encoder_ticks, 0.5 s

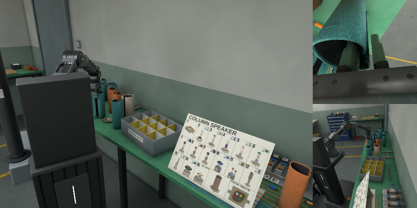R joints 34 55 64 0 62 98, 546 -332 188, 0 1 -100, -73 68 1, 24. Torso joints 572. Base. Camera -964 79 707, 79 -49 -36, -52 -85 2
2439,2675,2772,2050,2748,3166,24,572,0,0,2048

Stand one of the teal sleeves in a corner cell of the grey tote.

2439,2681,2774,2050,2739,3166,0,572,0,0,2048
